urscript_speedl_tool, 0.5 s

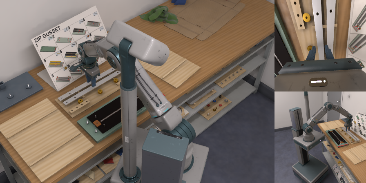R -232 1317 1332, 0 100 2, -66 -1 75, 31. Base. Camera 1379, 0 72 69, 100 0 0

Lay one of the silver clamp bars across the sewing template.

speedl(in_tool([0.001, -0.001, 0.061, 0.00, 0.00, 0.00]), a=5)
rq_move(183)
set_base([0.000, 0.000, 0.000])
